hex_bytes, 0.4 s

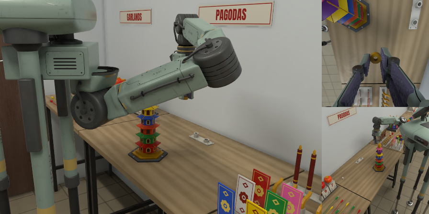R 90 247 1065, 0 100 0, 83 -1 55, 20. Base. Camera 507, 0 27 96, 100 -1 0

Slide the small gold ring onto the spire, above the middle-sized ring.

A575E9461800800800FF2800800800
